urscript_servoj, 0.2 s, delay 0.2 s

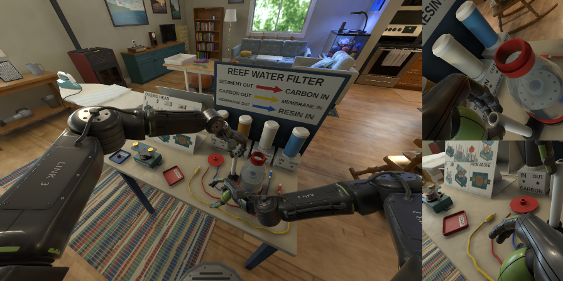R joints 70 45 -115 126 -11 -43 149, 374 -14 88, 1 75 -66, 100 -1 1, 71, tips 15 4 124, 24 90 125, 7 91 125, -10 40 67, -22 39 59. L joints 95 9 -106 77 99 -38 -1, 515 -117 171, 1 -1 -100, -40 92 -1, 13, tips 15 -30 124, 24 -59 126, 6 -57 125, -10 -43 56, -22 -42 51. Torso joints 448. Base. Head 0 42. Camera 97 -12 625, 75 0 -67, 0 -100 -1
servoj([1.2231, 0.7883, -2.0001, 2.2041, -0.1996, -0.7568, 2.5927]) # right
rq_move(65) # right
set_thumb([0.015, 0.004, 0.124]) # right
set_index([0.024, 0.090, 0.125]) # right
set_middle([0.007, 0.091, 0.125]) # right
set_ring([-0.010, 0.040, 0.067]) # right
set_little([-0.022, 0.039, 0.059]) # right
servoj([1.6600, 0.1539, -1.8525, 1.3368, 1.7318, -0.6686, -0.0096]) # left
rq_move(221) # left
set_thumb([0.015, -0.030, 0.124]) # left
set_index([0.024, -0.059, 0.126]) # left
set_middle([0.006, -0.057, 0.125]) # left
set_ring([-0.010, -0.043, 0.056]) # left
set_little([-0.022, -0.042, 0.051]) # left
set_torso([0.448])
set_base([0.000, 0.000, 0.0000])
set_head([-0.0015, 0.7325])

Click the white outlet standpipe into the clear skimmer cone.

set_middle([0.007, 0.090, 0.125]) # right
set_little([-0.021, 0.039, 0.059]) # right
servoj([1.6356, 0.1520, -1.8617, 1.3302, 1.7138, -0.6506, -0.0105]) # left
rq_move(254) # left
set_thumb([0.018, -0.051, 0.118]) # left
set_index([0.021, -0.045, 0.120]) # left
set_middle([0.006, -0.050, 0.122]) # left
set_ring([-0.010, -0.043, 0.055]) # left
set_little([-0.021, -0.042, 0.051]) # left
